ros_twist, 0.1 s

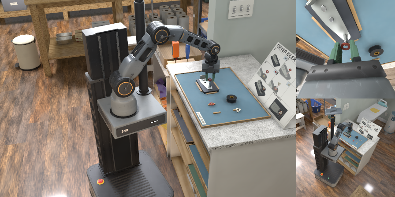R 96 511 88, 1 0 -100, 55 83 1, 25. Base. Camera 1506 -466 1076, -77 32 -55, 41 91 -4

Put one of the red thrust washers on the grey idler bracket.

twist: {linear: {x: 0.000, y: 0.002, z: -0.034}, angular: {x: 0.00, y: 0.00, z: 0.00}}
gripper: {position: 0.000}
cmd_vel: {linear: {x: 0.000, y: 0.000}, angular: {z: 0.00}}
